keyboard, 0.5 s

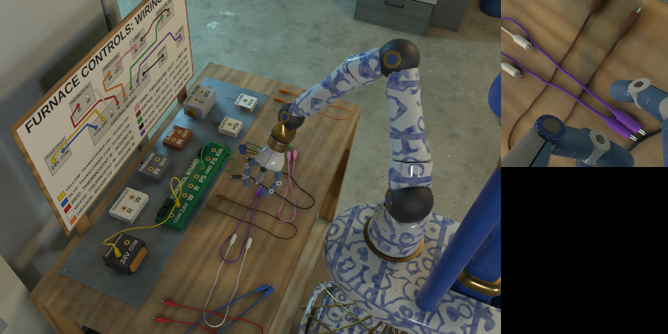R 20 1163 871, -39 85 -36, 27 48 83, 49, tips 0 29 103, 29 17 147, -29 17 147. Base. Camera 2071, 1 77 63, 100 -1 0

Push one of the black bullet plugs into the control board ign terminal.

> a11 r33 w68 k20 e49 j8
